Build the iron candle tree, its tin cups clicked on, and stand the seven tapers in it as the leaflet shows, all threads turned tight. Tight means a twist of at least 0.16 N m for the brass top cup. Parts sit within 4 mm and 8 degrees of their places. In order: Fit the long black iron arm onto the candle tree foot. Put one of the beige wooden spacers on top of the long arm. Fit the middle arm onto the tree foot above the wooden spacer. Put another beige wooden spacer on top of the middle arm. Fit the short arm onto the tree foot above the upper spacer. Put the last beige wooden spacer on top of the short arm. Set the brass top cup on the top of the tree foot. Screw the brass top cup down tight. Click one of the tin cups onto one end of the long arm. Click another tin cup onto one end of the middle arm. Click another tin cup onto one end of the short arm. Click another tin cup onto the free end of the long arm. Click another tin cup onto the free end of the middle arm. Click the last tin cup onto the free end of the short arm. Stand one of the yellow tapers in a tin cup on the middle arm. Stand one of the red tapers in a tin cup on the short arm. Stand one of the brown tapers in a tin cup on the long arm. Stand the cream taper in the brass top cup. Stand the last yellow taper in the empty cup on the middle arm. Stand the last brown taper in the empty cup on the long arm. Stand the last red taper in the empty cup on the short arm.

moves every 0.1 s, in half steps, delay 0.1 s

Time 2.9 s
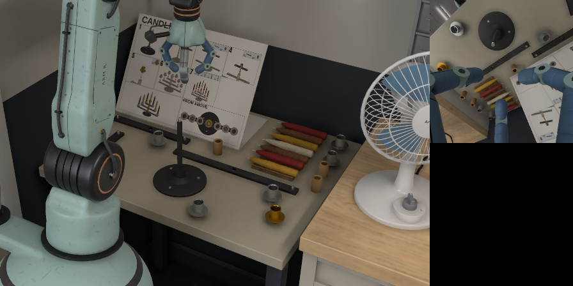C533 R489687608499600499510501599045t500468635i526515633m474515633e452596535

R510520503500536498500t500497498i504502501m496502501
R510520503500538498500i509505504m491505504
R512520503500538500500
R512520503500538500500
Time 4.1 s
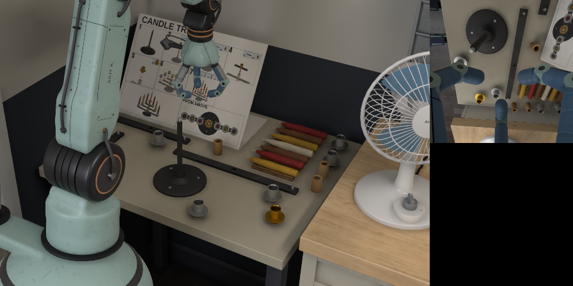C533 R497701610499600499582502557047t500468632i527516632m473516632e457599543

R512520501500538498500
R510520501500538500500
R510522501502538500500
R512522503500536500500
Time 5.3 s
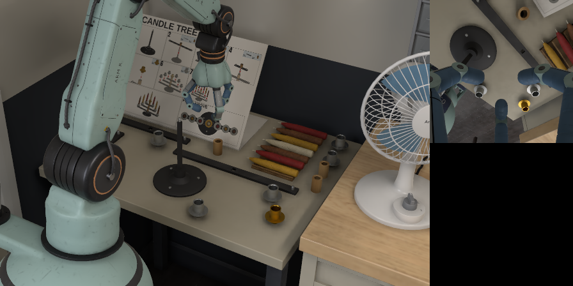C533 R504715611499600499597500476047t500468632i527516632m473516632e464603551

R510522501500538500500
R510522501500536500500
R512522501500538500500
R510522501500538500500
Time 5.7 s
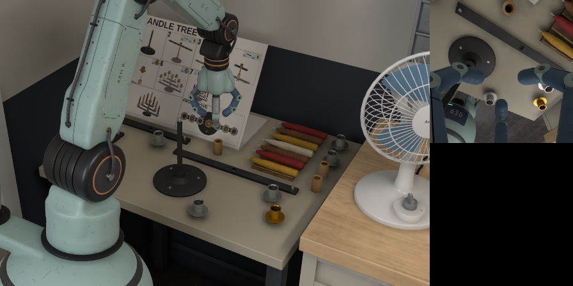C533 R506719611499600499588500453047t500468632i527516632m473516632e466604554

R510522501500536500500
R510520501500536498500
R510520501500536498500
R510522501500536500500
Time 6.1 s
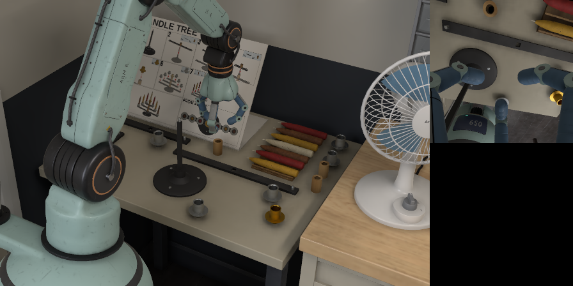C533 R509724611499600499569500427047t500468632i527516632m473516632e469606556

R512522501502538500500
R512522499502538500500
R510522499500538500500
R510522501500538500500
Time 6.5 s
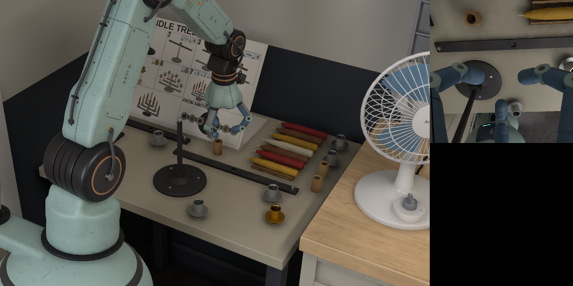C533 R511729611499600500545500411047t500468632i527516632m473516632e471608559

R510522501500536500500
R510522499500536500500
R510520499500534500500
R506512499500522500500
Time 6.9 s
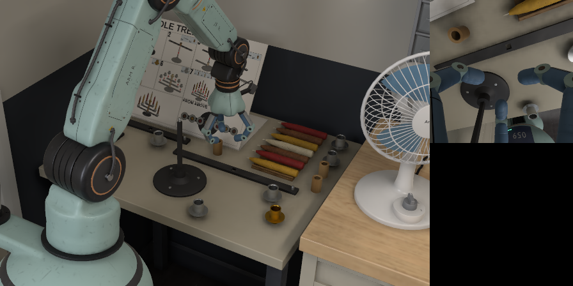C533 R513734611499600500518500402047t500468632i527516632m473516632e474611561

hold
hold
R504508502500514498500
R510518501500530498500
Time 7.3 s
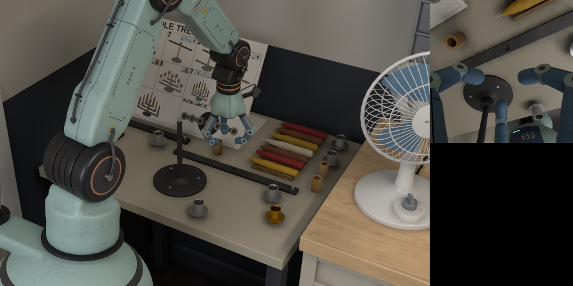C533 R514735611499600500512500401047t500468632i527516632m473516632e475612562

R512524501500538500500
R510522499500538500500
R510520501500536500500
R510522501500538500500
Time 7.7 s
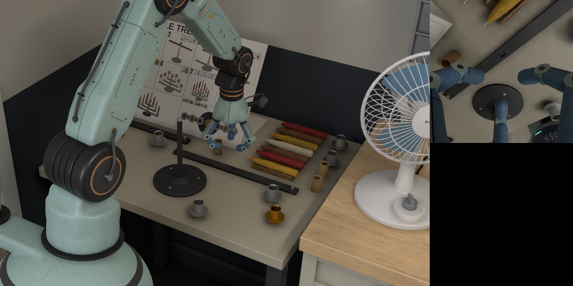C533 R516740611500600500483500402047t500468632i527516632m473516632e477614564

R510522501500536500500
R510520499502534500500
R508514499502526500500
R504510500500518500500
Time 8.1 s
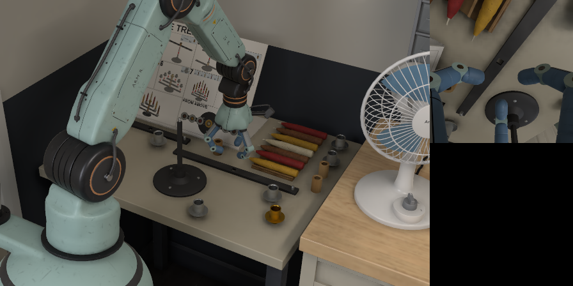C533 R518744611500600500458500409047t500468632i527516632m473516632e480617567

R502506500500510500500
hold
hold
hold
R500524498
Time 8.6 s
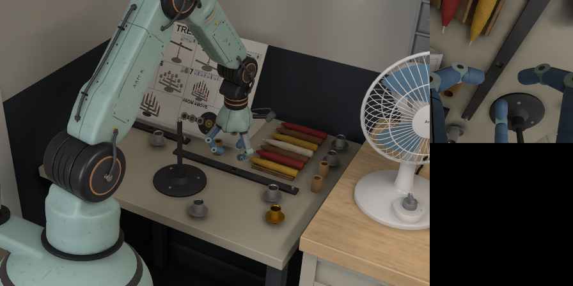C533 R519745611500600500452500412047t500468632i527516632m473516632e480618567

R500548496
R500560496
R500558498
R500546500
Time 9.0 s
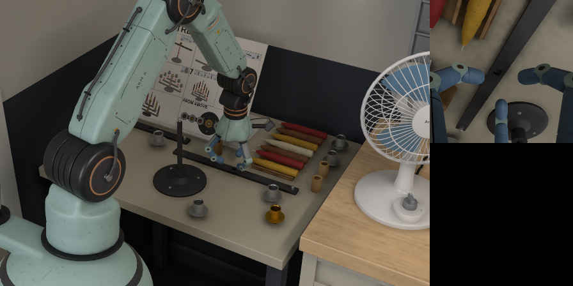C533 R519754611500600500452500412047t500468632i527516632m473516632e484622571

R500534500
R500518500
hold
Rt500504500i496498501m504498501
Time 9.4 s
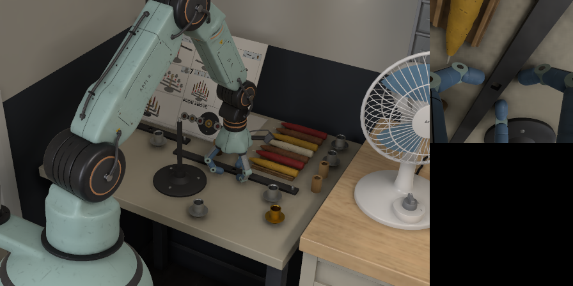C533 R519761611500600500452500412047t500468632i527516632m473516632e486626574

hold
hold
Rt500506500i497498501m504498501
Ri497498501m504498501
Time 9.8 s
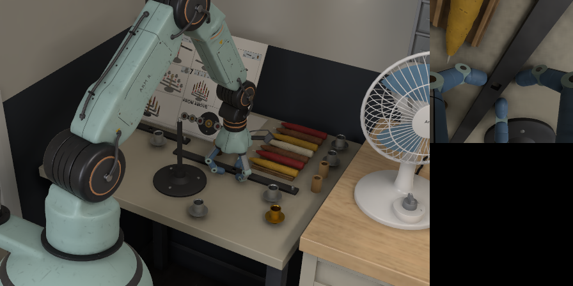C533 R519761611500600500452500412040t500472632i524514632m476514632e486626574

Ri497498501
Rt500498500i496498501m504498501
Ri496498501m501499501
Ri496498500m499500500
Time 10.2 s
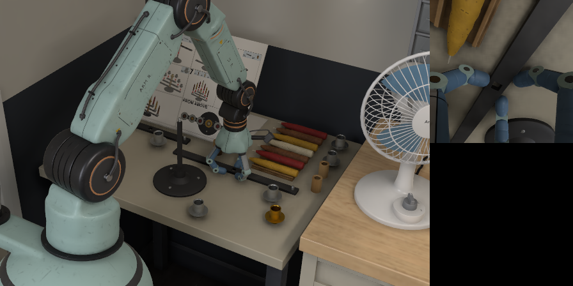C533 R519761611500600500452500412033t500475633i521512632m480512632e486626574

Ri496498500
Ri496497500
hold
Ri497497501
Rt500504499i498498499m503498499
Rt500511496i490494493m511493494
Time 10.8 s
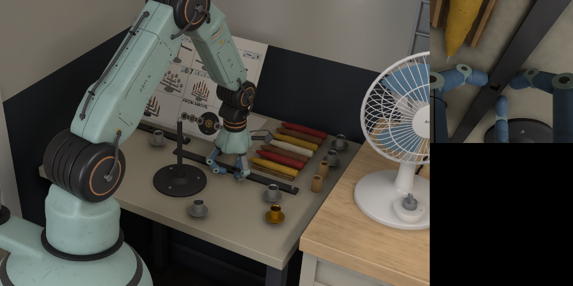C533 R519761611500600500452500412031t500472632i516510632m480512632e486626574

Rt500517492i483490487m518489488
R498504500t500517491i482488485m518489487
Rt500519491i486486488m514488489
Ri491486491m509488492
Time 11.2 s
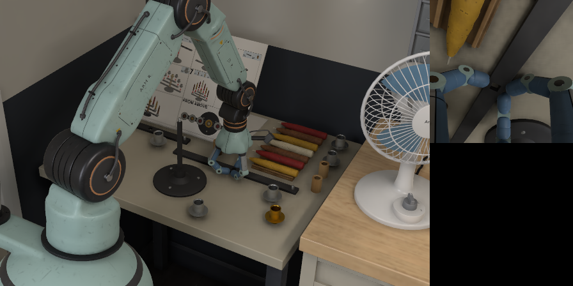C533 R519761611500600501452500412019t500475631i507511628m490511628e486626574

R498504498498500500500i492485491
R498504498m508487491
hold
R498500498t500519489i492484490
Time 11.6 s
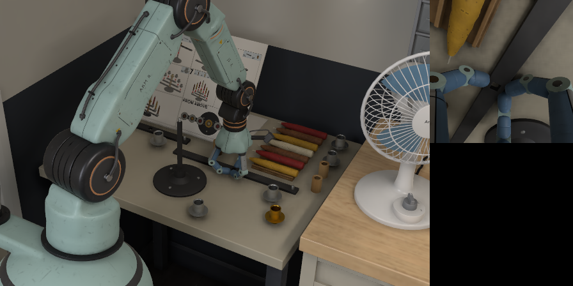C533 R519761611500600500452500412018t500475632i507510629m490511629e486626574

R498490498
R498480498
R500470500t500519487i494484489m507486490
R496458502500496500500
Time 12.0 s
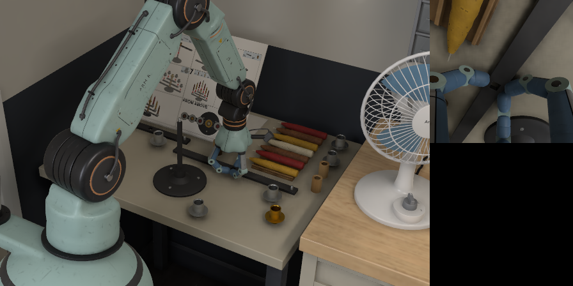C533 R518759610500600500452500412018t500475633i506510630m490510629e485625573

R491440507500486500500
R483432510500476502500i495483490m506486491
R477438510500468504500
R473446513500464504500
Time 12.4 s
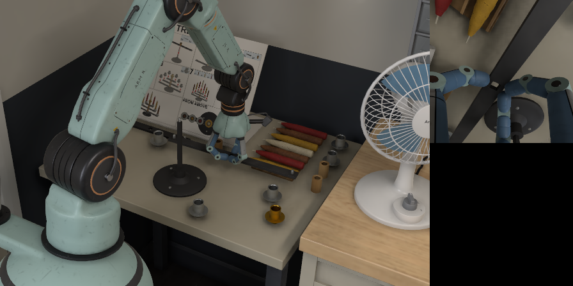C533 R516748612499600500461499408018t500475633i506510630m490510630e481619569

R471450513500462504500
R473454513500464504500i496482490m505486492
R473454513500464504500
R473454513500462504500
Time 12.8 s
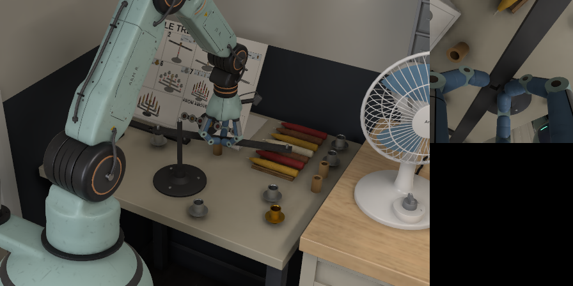C533 R510738615497600499488499401018t500475633i506510630m490510630e475613565

R473454513500462504500t500520486i497482491m504486492
R473456513500464504500
R473456513500464504500
R473456511500464504500i498481491m503486493
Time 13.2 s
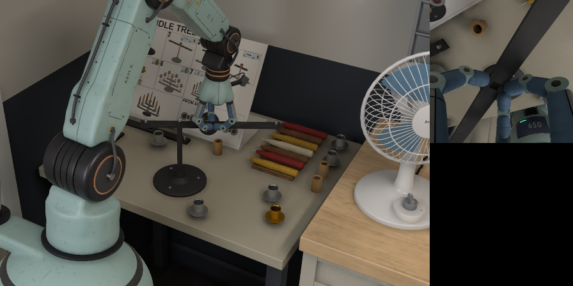C533 R504728617494600498516499401018t500475633i507510630m490510630e471610562

R475458508500462504500
R477460508503462506500
R477462508503464506500m502485493
R478464506502464504500
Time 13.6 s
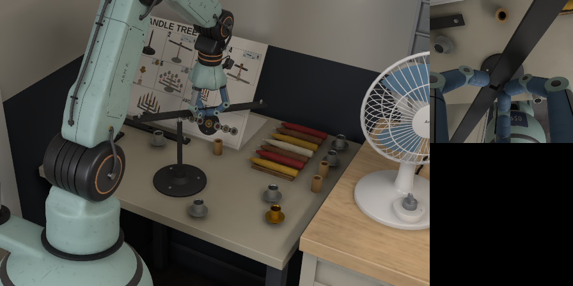C533 R499719620492600497544501410018t500475633i507510630m490510630e467607559

R480466502502464504500i499482492m501484493
R480468500502464504500
R482472500502464502500
R486474497502462502500
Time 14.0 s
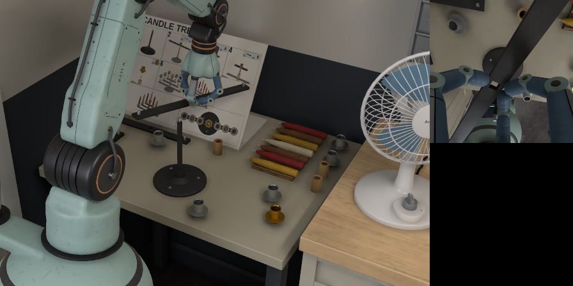C533 R494713620490599496567504426017t500474633i507509630m490509630e465605557

R487478495502462502500
R487480493502462502500
R489482493504464502500
R489484491504464502500
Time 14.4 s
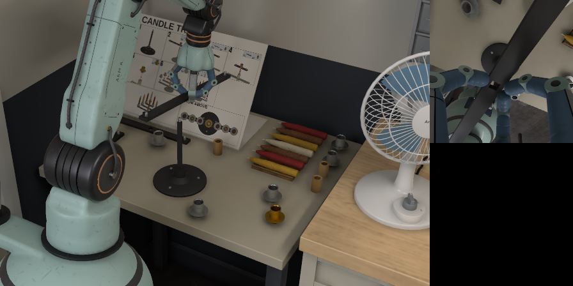C533 R491708619490599494585506448017t500474633i506509630m490509630e462604554

R491488489502464502500
R493490489502462500500t500521485
R493490489504462500500
R493492487504464500500
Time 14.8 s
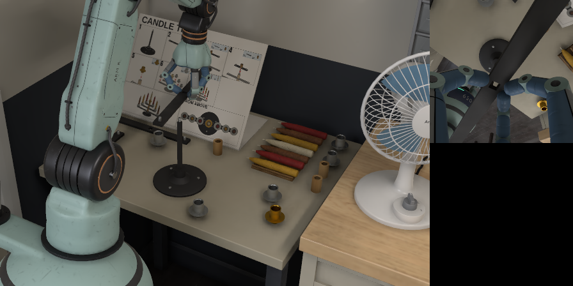C533 R489706617491599494596507474017t500474633i507509630m490509630e461602552

R495494486502464500500
R497494486502462500500
R497494486504462500500
R495494486504464500500
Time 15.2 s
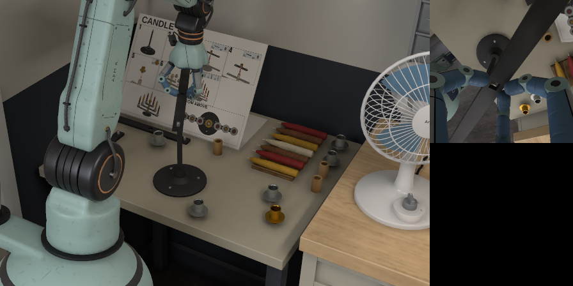C533 R488705615493600494600507503017t500474633i507509630m490509630e459601549

R495494486504464500500
R497496484502462500500
R497496484502464500500
R497496484504464500500
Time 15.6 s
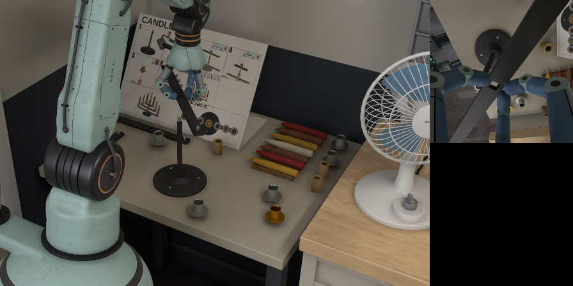C533 R487705611495600495595507531017t500474633i506509630m490509630e457599545

R497498484504462498500
R497498484502462498500
R497498484502462498500
R497498484502464498500t500521484m501485494
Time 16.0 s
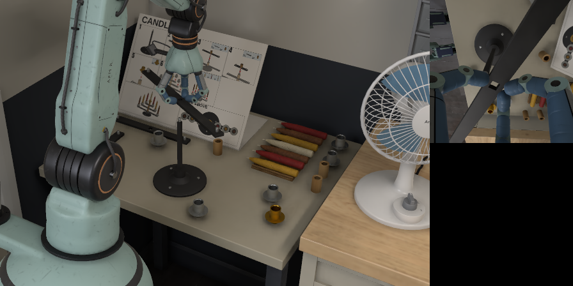C533 R486705608497600497583504556017t500474633i507509630m490509630e456598542

R497498484502464500500
R497496486504464500500
R497498486504464498500
R497498486502470498500
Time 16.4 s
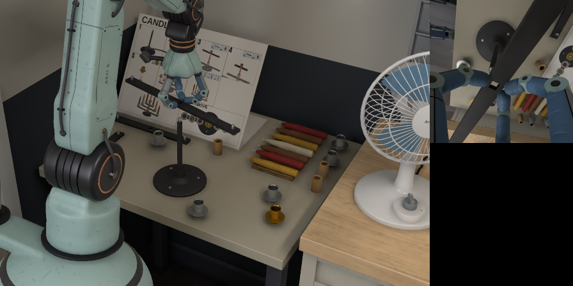C533 R486705605498600499564502577017t500474632i507509630m490509630e454597538

R497498490500478498500
R499498494500486498500
R500496498500494500500
hold
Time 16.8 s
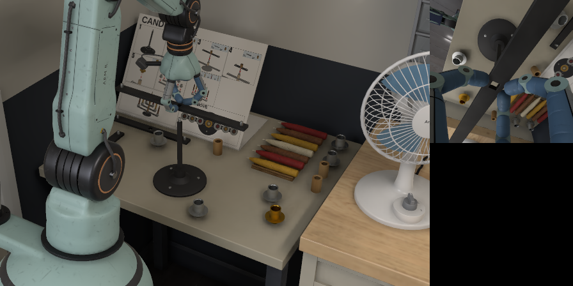C533 R485705603500600500549500587017t500474632i507509630m490509630e453596536

hold
hold
R500512502502500500500
R500526502504498498500
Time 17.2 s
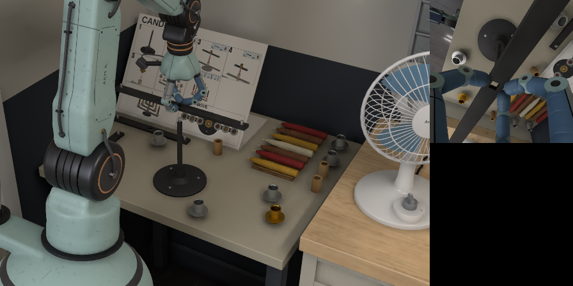C533 R485705603500600500548500588017t500474632i507509630m490509630e453596536

R500528502
R500520502502500500500
R500516500
R500514498t500521484i500483493
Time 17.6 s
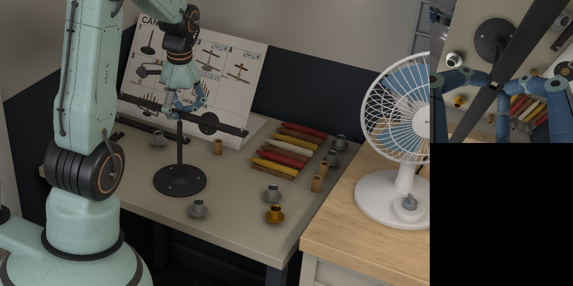C533 R485711603501600502548498588017t500474632i507509630m490509630e454597538

R500508500
hold
hold
hold
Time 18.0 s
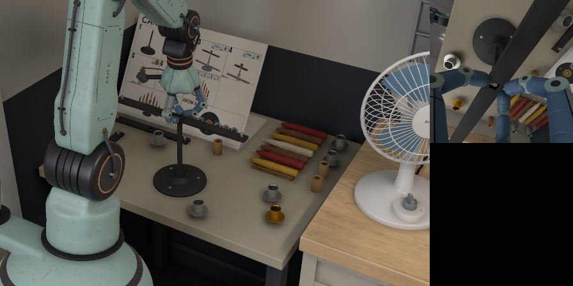C533 R485714603501600502548498588017t500474632i507509630m490509630e455597540

R500506500502500498500
R500516500504500498500
R500516500502500496500
R500514500497500492500
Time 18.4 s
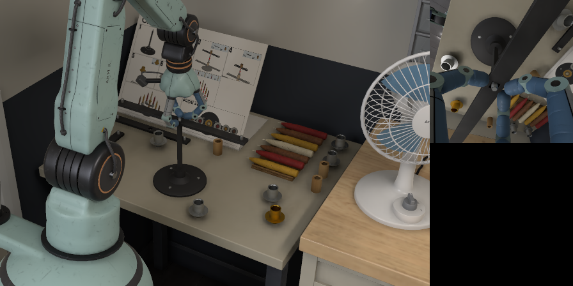C533 R485716603502600504548496588017t500474632i507509630m490509630e455598540

R498518500492500483500
R498524500488500475500
R498526500483500471500
R500526500481500470500
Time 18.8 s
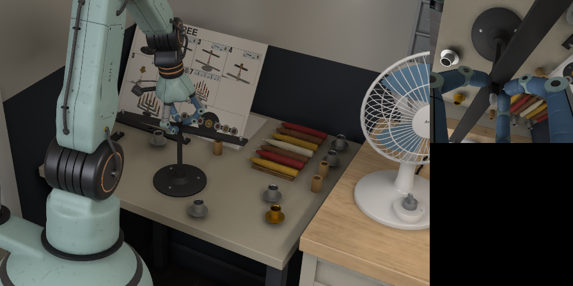C533 R486721603517599497547495588017t500474632i507509630m490509631e455599544

R500528500483502467500
R500528498483502467500
R500528498483500467500
R500530500485500471500
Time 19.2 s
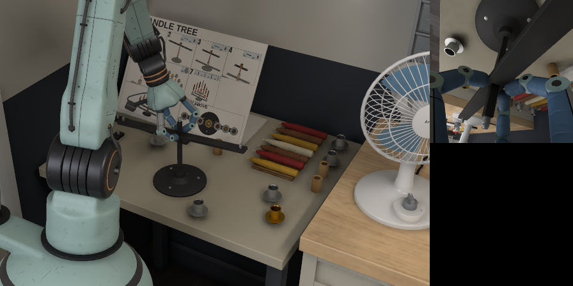C533 R486726603540590484546496589018t500474632i507509629m491509631e455603555

R502540500490500481500
R502552500t500521484i501483496m501485492
R502560498498500498500
R502562498t500519490i489488487m511490486
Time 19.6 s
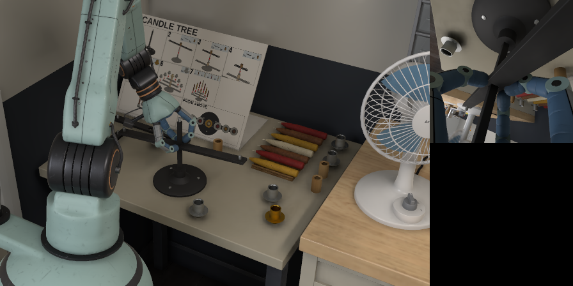C533 R486734603550584479545496589018t500474632i507509629m490509631e454609567

R502558500
R502552500
R502540500i491488489m509489490
R502528500
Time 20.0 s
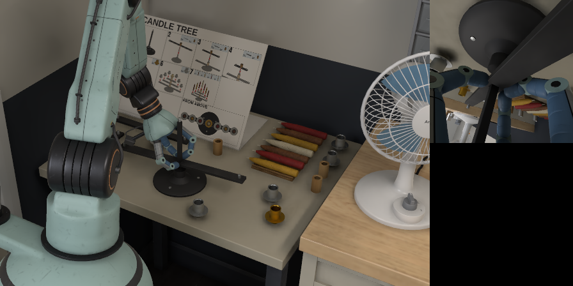C533 R486748603550584478545496589016t500474632i505510628m492510628e455616577

hold
R500504502
Ri491487489m508488491
hold
R502506502t500514493i493490492m506491493
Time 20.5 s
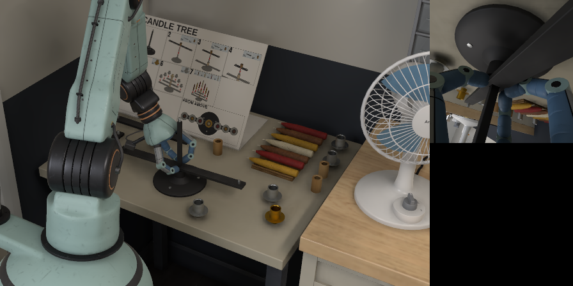C533 R486750603550584478545497589017t500475631i505510628m492510628e455618579

Rt500505498i497496498m502497498
Rt500499502i501500500m499500500
Rt500497505i503501500m497502500
Rt500495508i504503500m495503500
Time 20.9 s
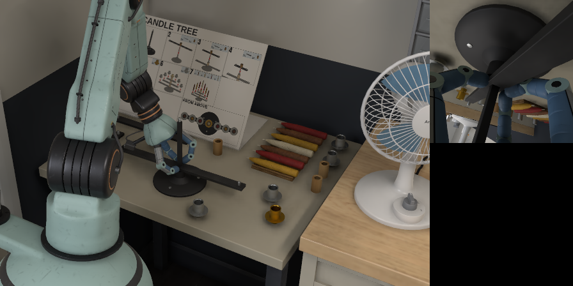C533 R486750603550584478545497589017t500475631i505511628m492510629e456618579

Rt500489511i519508502m485506502
Rt500485511i522507503m485505503
Rt500483509i517503503m487503503
Rt500484507i508500502m492501502
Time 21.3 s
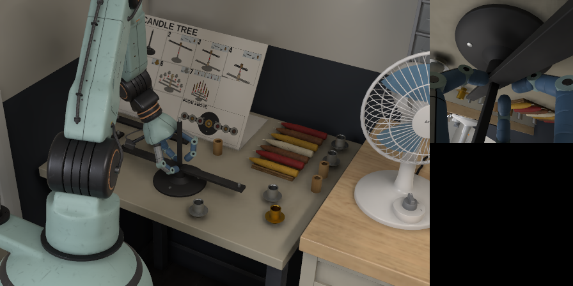C533 R486749603550584478545497589034t500473634i519516630m481515630e455618579

Rt500484505
Rt500486504
Rt500486504
R498506496t500486504
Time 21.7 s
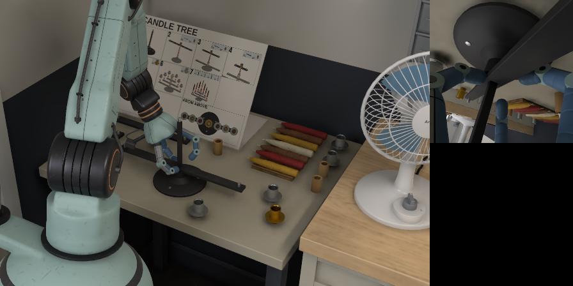C533 R486749603550584478545497589046t500470634i527516632m473516632e455618579

R486486501t500485504
R474462506t500490503
R463438514t500504501
R462434520502502502500t500510497
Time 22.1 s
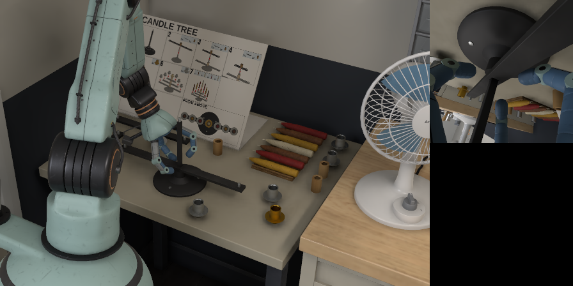C533 R485747604550584478545497589055t500456637i527516632m473516632e454616577

R485452538503504514500t500512495
R517476557506506526500
R544492566511506531500t500504498
R560502565513504533500
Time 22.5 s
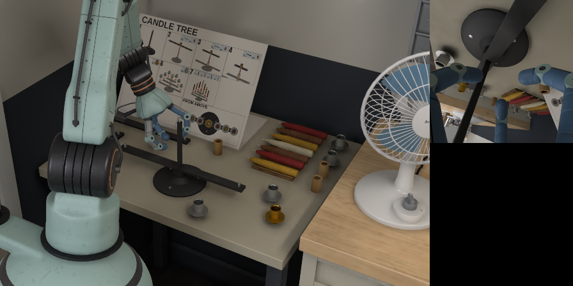C533 R480736612541589480548498588048t500467633i527516632m473516632e454611571

R572508556515502533500
R579510551517500531500
R583512548517498529500
R582512542517496527500
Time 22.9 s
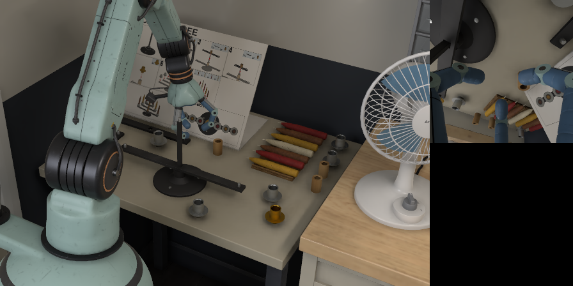C533 R495737625517598489550501586047t500468633i527516632m473516632e465615573

R567510534514496521500
R546506524511498515500
R523502512507498507500
hold
